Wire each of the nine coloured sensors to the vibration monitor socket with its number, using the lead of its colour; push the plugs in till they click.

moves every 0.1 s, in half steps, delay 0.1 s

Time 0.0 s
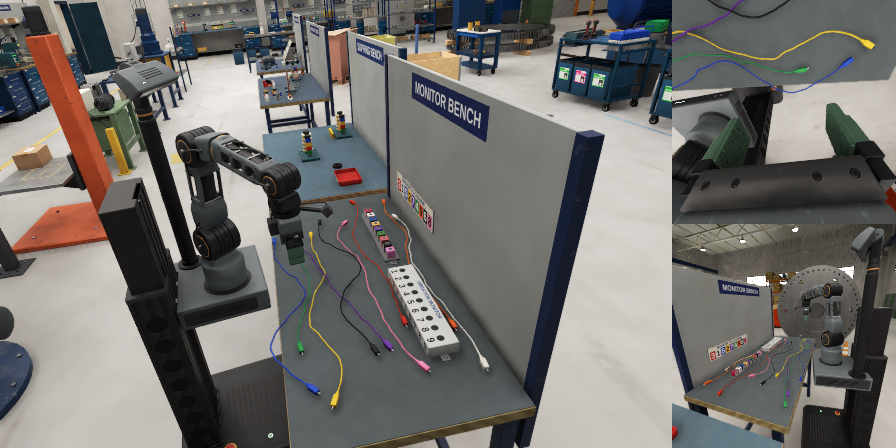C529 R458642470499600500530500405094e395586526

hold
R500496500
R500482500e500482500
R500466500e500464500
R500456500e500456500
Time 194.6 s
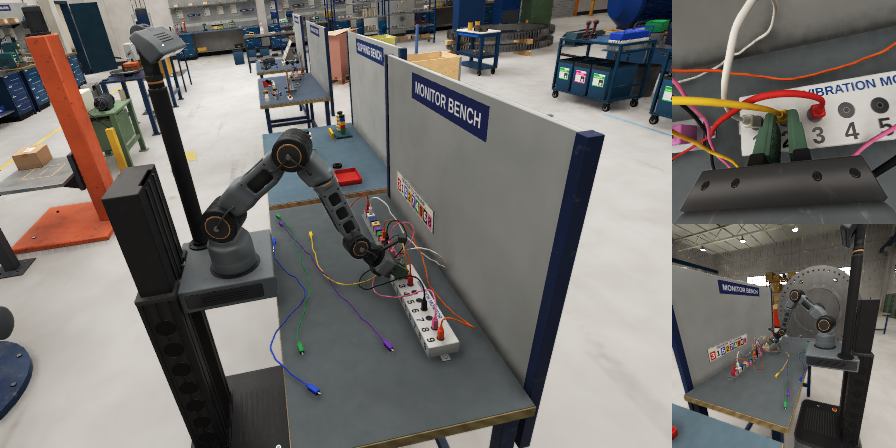C529 R536700517572569513518500402012e462590515

hold
R500518500500502508500
R500500500500502504500
R500496500
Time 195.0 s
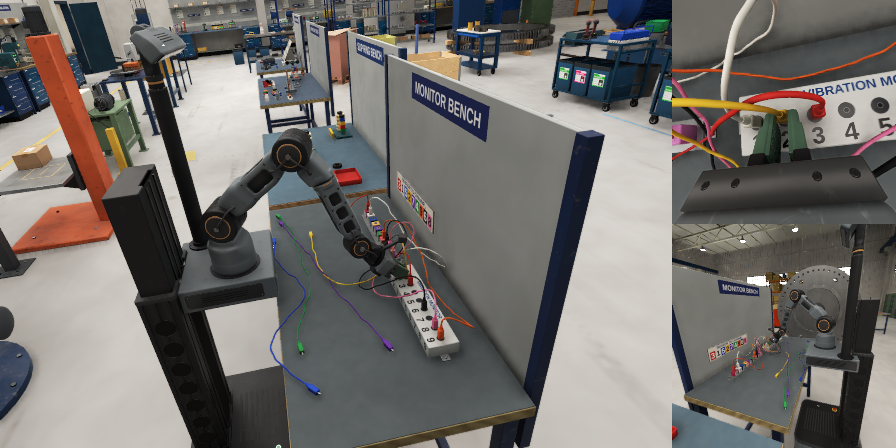C529 R536700517571569513517500402012e462590515

hold
hold
R500500500500500500511
R500502500
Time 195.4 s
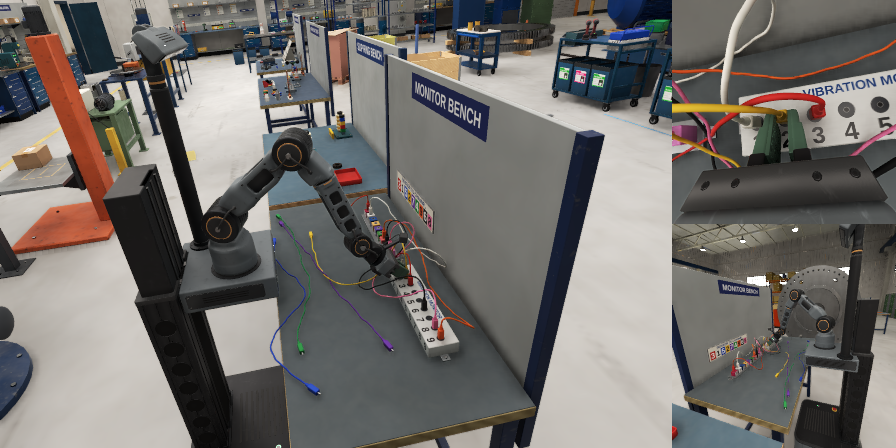C529 R536700517570570512517500401012e462589515

hold
hold
hold
hold
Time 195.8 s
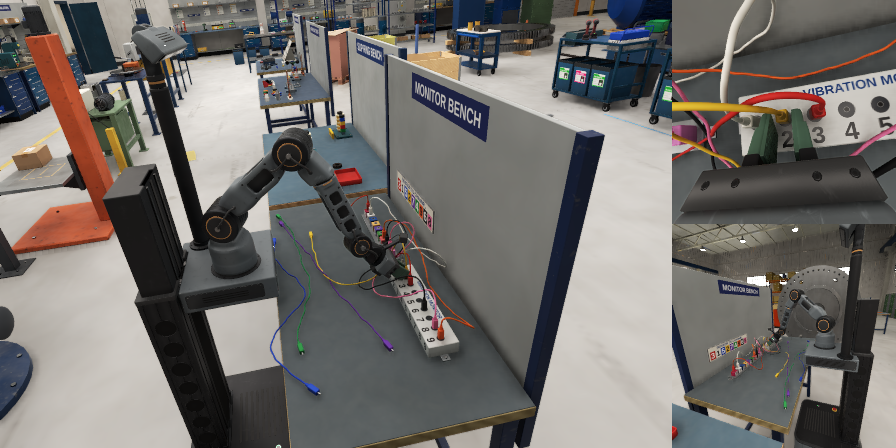C529 R536700517570570512517500401020e462589515

hold
hold
R492492498
R484482497
R480462495502508502500
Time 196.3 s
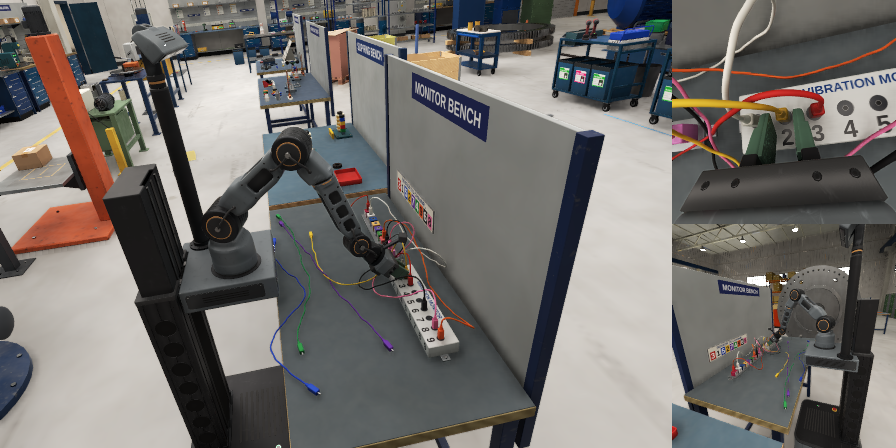C529 R535699516570570512517500401023e461589515

R480446493504518506500
R472434497506526510500
R462432505510532512500
R451438516514532514500
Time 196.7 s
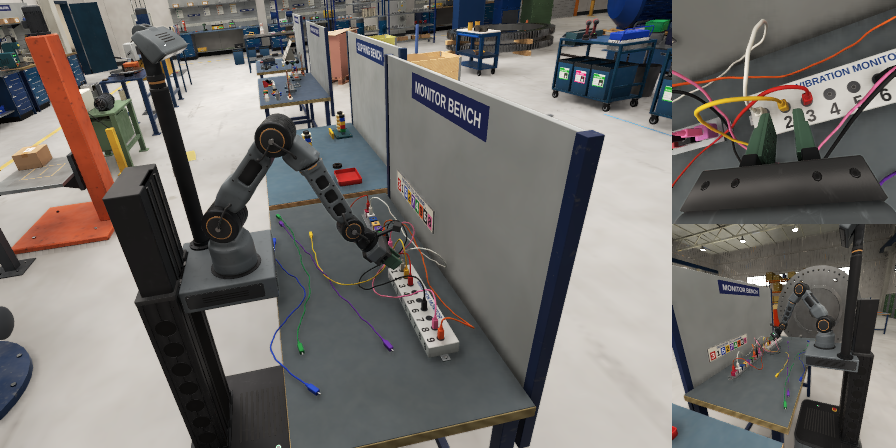C529 R529686516568574504501504400023e451580517

R443446526515530517500
R437456534519526517500
R430464544523524519500
R428474552523522521500
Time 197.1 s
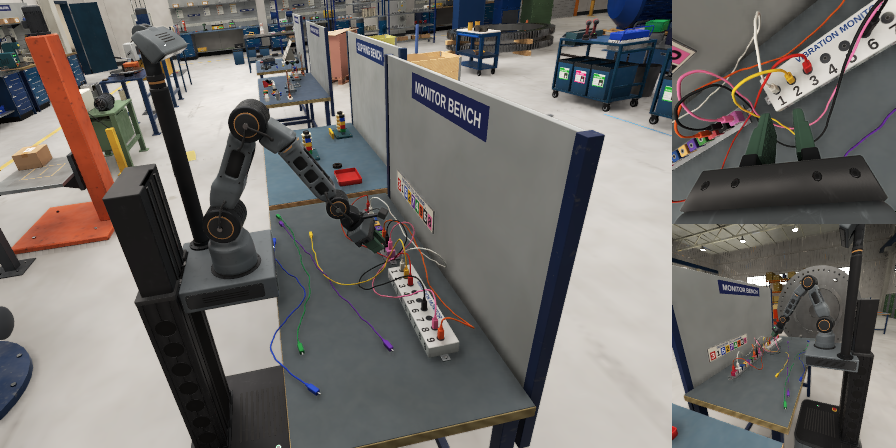C529 R516675522559581500479516404023e435569521

R426482558525520521500
R424490561527518523500
R424496565527514523500
R426500568527512525500
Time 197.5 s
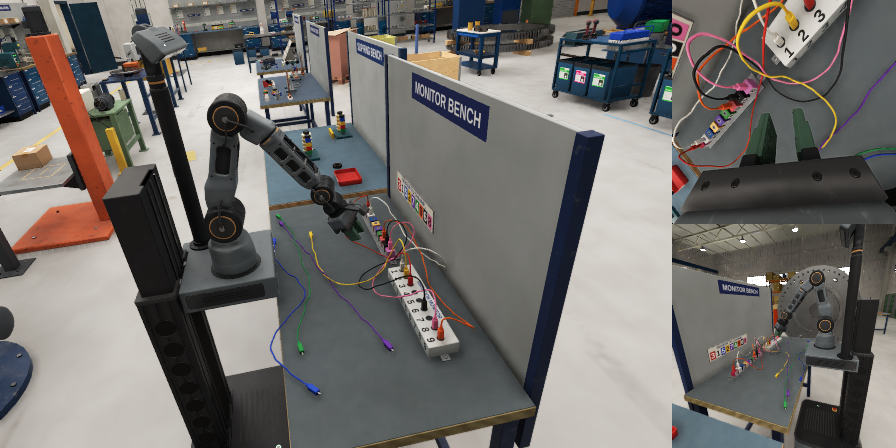C529 R502671532547588507463527411023e421565524

R428504568525512527500
R432508568525510527500
R432514568527508527500
R436516566525508529500
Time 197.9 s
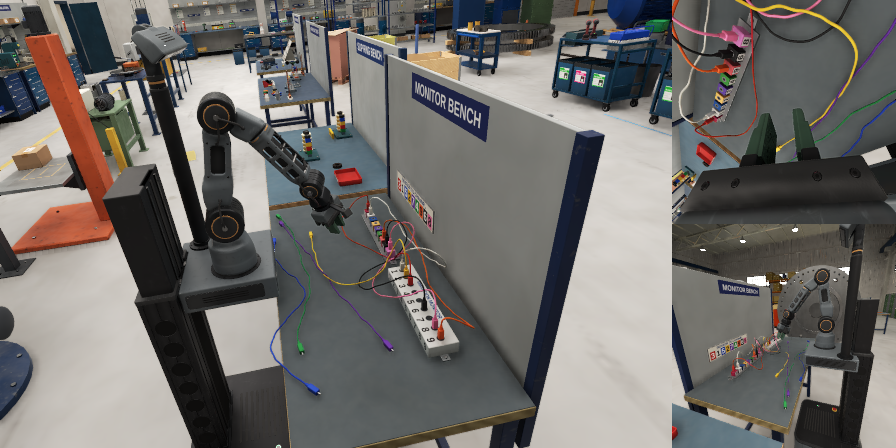C529 R484672549530593523447536423023e414563524

R438518566523508531500
R442520566523510531500
R446522564521510531500
R450524560519510531500
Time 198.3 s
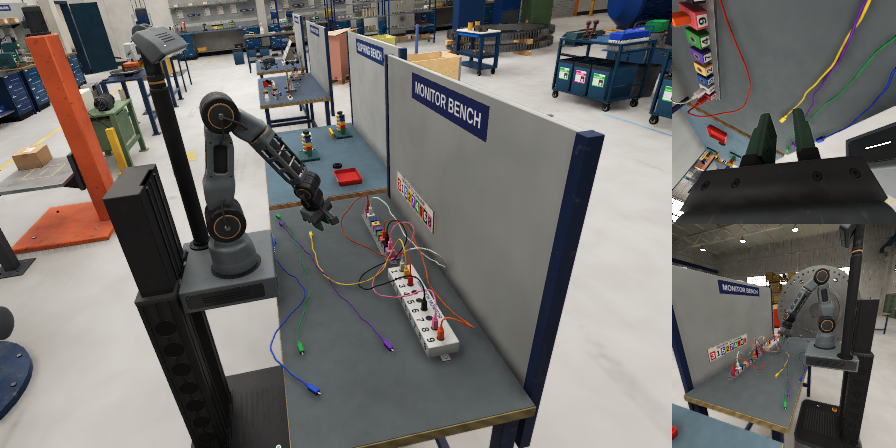C529 R470676564511592538434535434023e415564526

R452526560519510533500
R456530559519512533500
R462532559517514531500
R468532557515516531500
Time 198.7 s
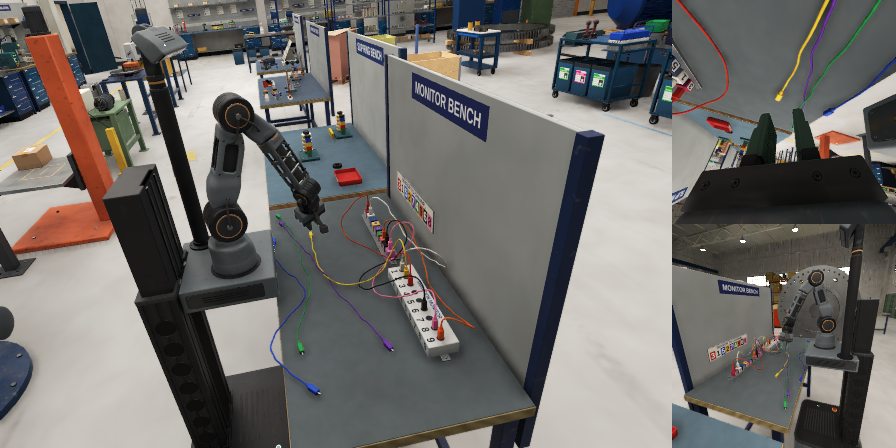C529 R461681575495587549422528443023e423566531

R472534555515520531500
R478538553513524528500
R486540550511524524500
R494540548511528522500
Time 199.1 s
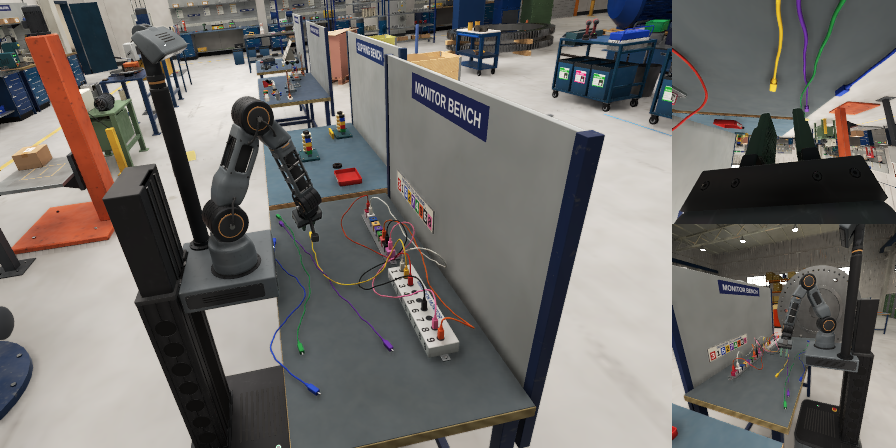C529 R455689589484578560409513460023e433571540

R503542544509530520500
R511542538507532516500
R517540531506530512500
R511524516504518506500
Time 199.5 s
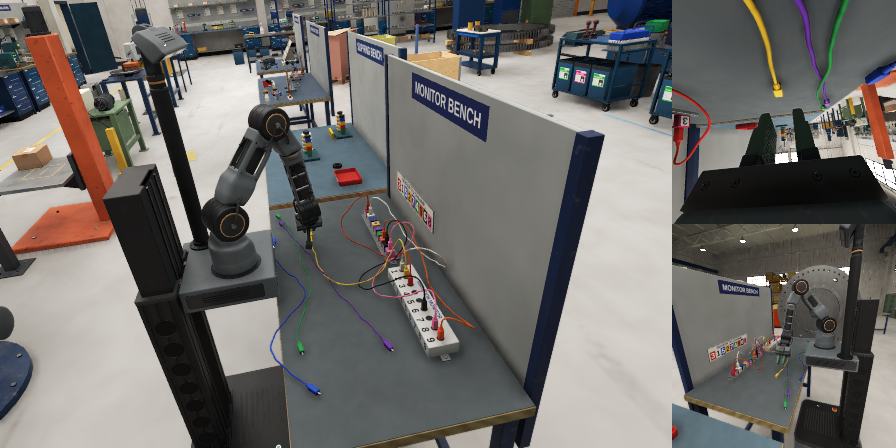C529 R456698598489572569401501483023e442579550

hold
hold
hold
R500502500500502500500
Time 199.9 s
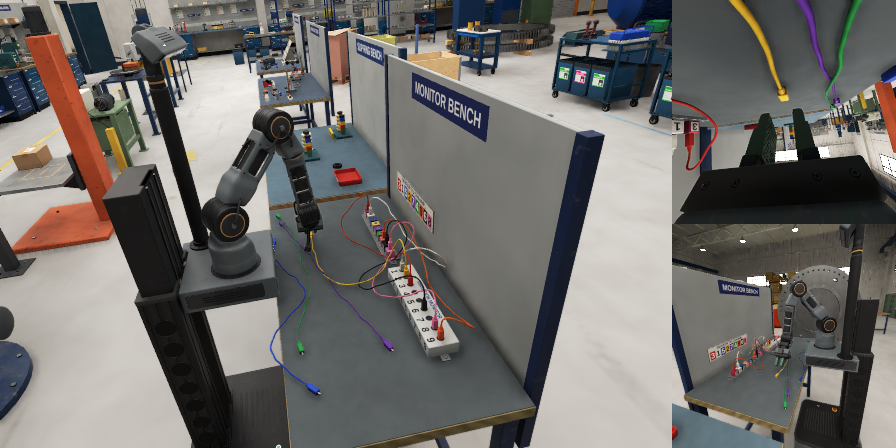C529 R457700600491571570401500488023e445582553

hold
hold
hold
R497518520
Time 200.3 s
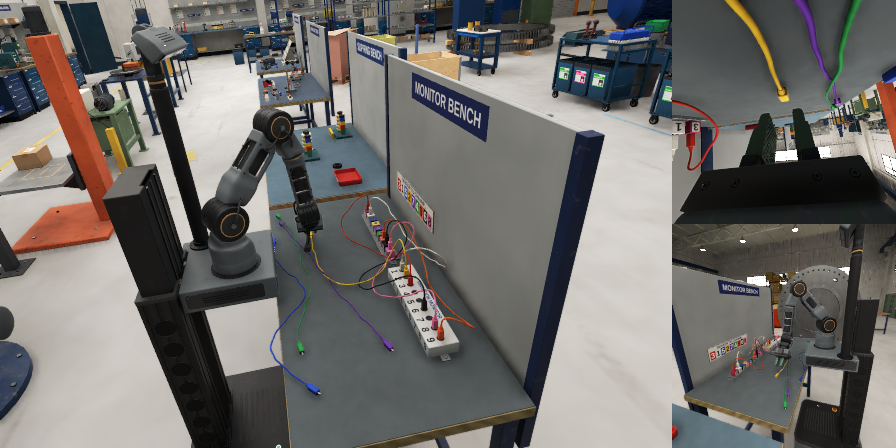C529 R457700600492571570401500489023e445582553

R495534540
R495538538
R497532524
R500522510
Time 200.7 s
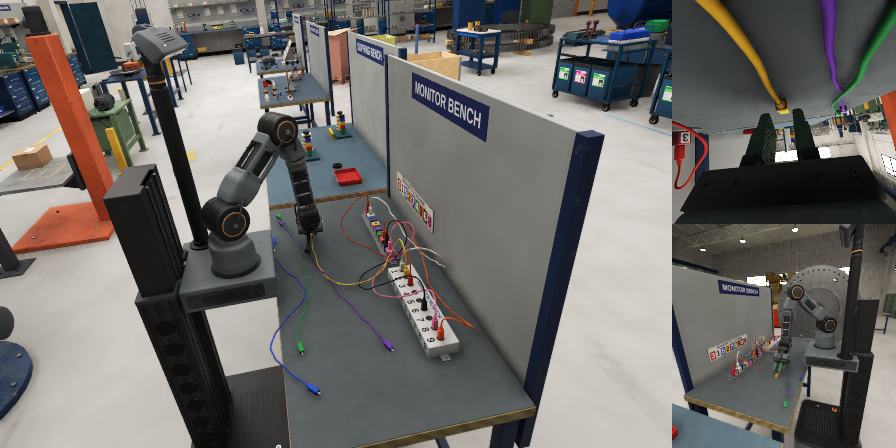C529 R456707607492571570401500489023e446588559

R500514504
R500508500
hold
hold
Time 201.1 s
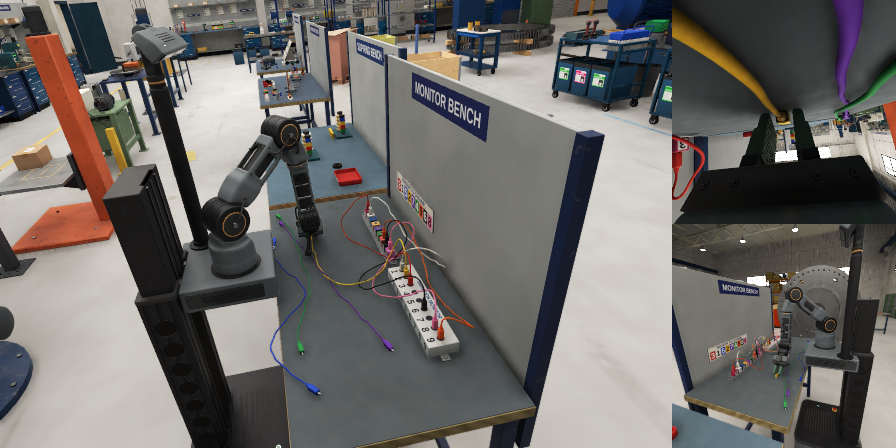C529 R456710608492571570401500489023e448591562

R500500500500502500476
hold
R500500500500500500500
hold
hold
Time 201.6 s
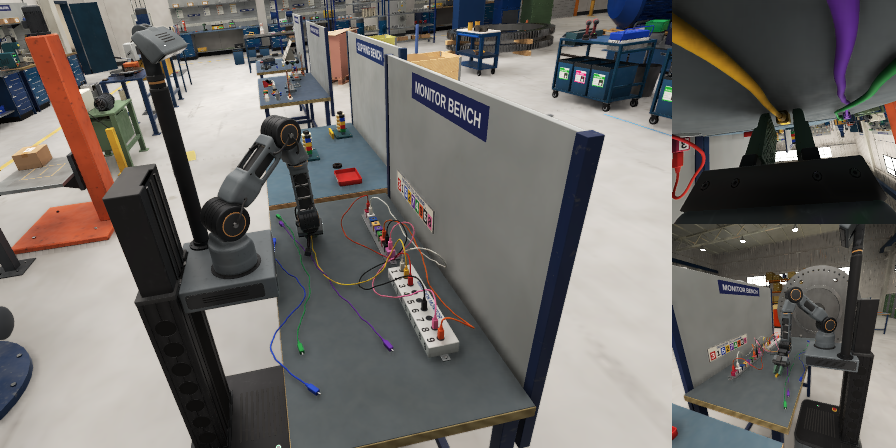C529 R456710607493571570401500489022e448591562

hold
hold
hold
R490478494492494490500
R480458487487490478500
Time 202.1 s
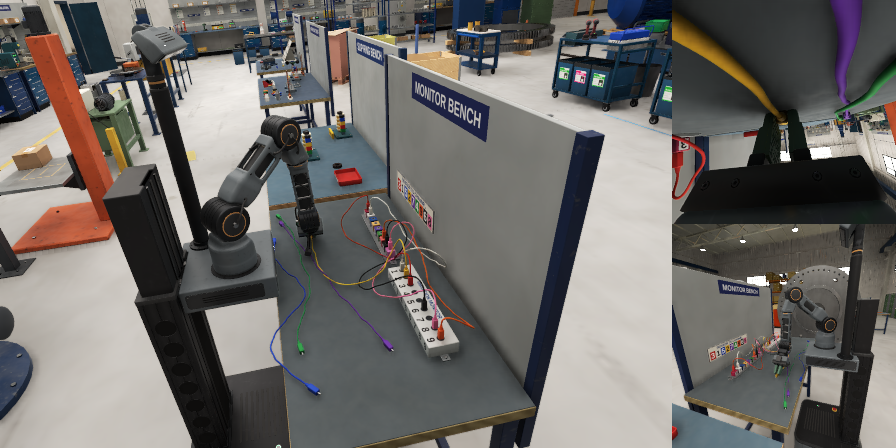C529 R456710607492571570401500489013e448591562

R480448487485488471500
R488450490485486471500
R498448494485486469500
R506448498487486470500
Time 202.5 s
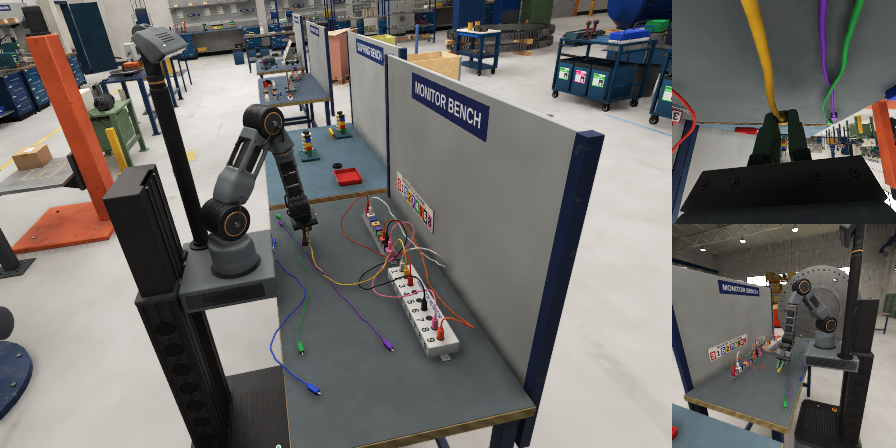C529 R453700605501579562404518480013e435579557

R516450503489486470500
R526454505489486470500
R536456507487486470500
R544456509485486469500
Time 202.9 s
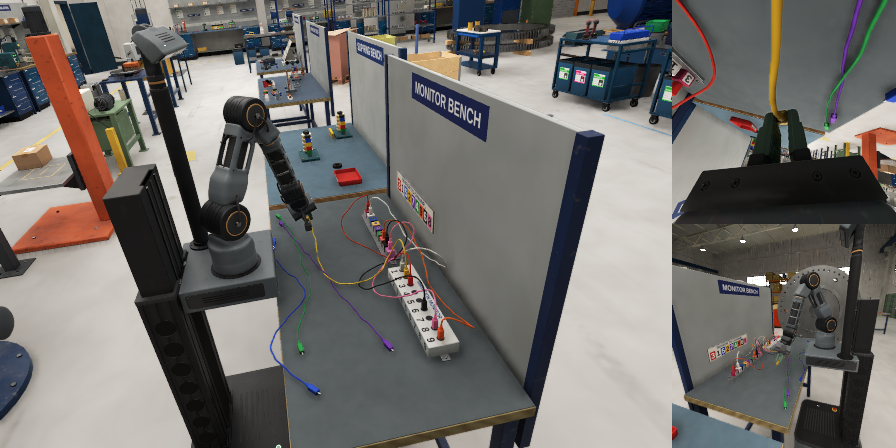C529 R456689605514582555413537467013e425571549

R550460514485486471500
R556466514485486471500
R562472514483486471500
R564474514481486473500
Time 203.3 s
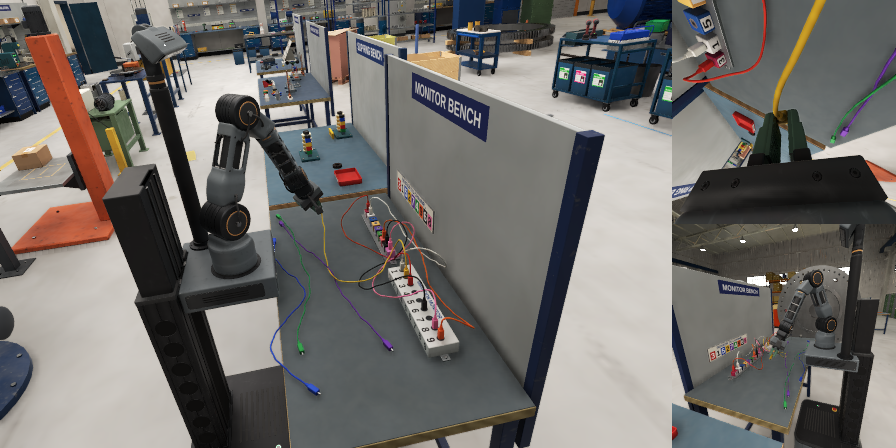C529 R465681607526584549425549455013e422569546

R566478512481486473500
R566484512481486475500
R566488512479484475500
R562494510477484475500
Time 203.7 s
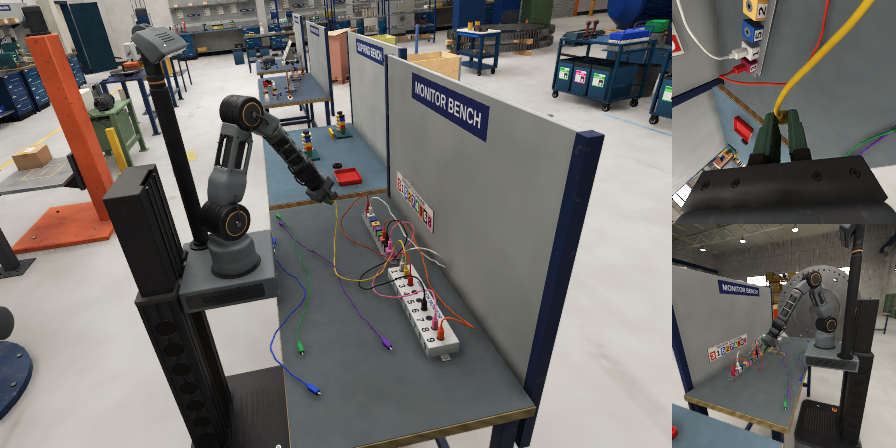C529 R481676611539583539444555438013e425571548

R560498508477484477500
R558500506479484479500
R556506504477484479500
R552510504477484479500
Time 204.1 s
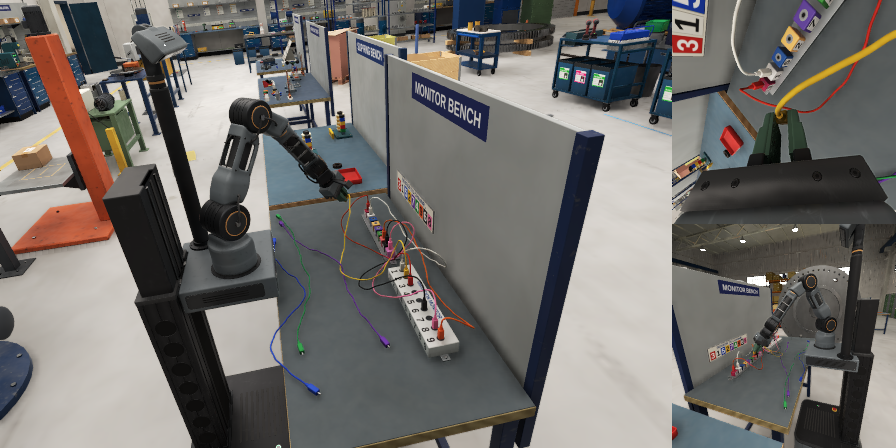C529 R494676612549582530463551422013e430574553

R550512502477482479500
R548516500475482481500
R544518497475482483500
R540522497475482483500
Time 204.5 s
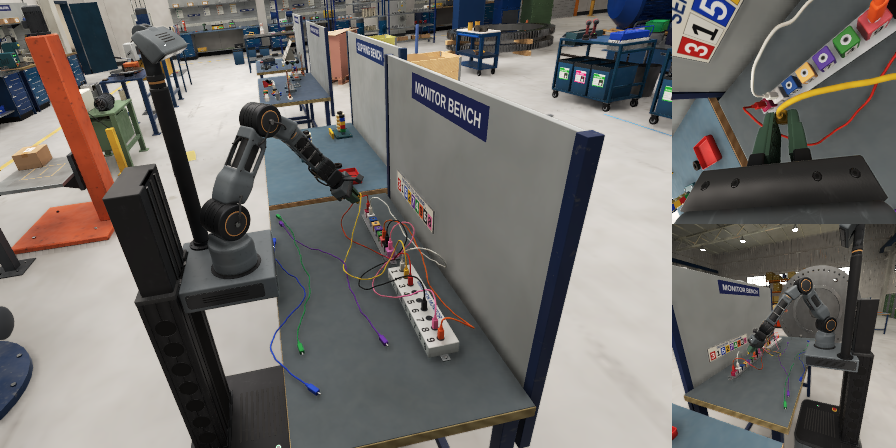C529 R505679613558579522481539410013e436579558

R536524493475482483500
R534526491475480483500
R532528491474480485500
R528532489474480487500
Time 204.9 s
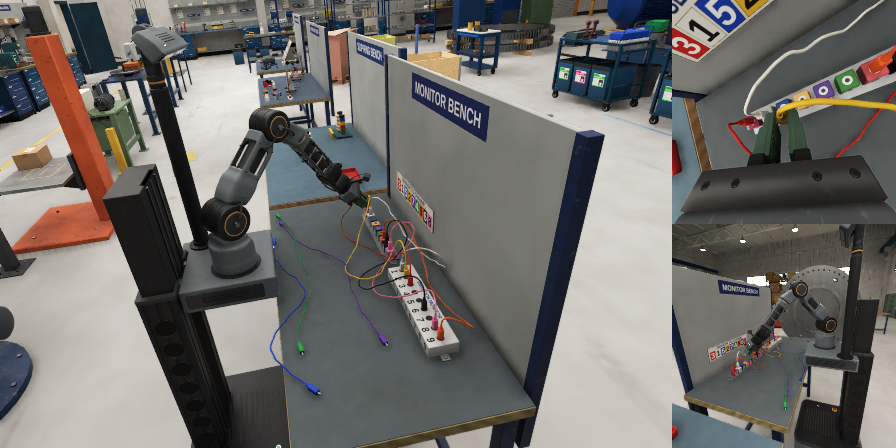C529 R514684611565575516499522402013e441585562

R524534487474480487500
R520534487476480489500
R512520492486488494500
R504506496
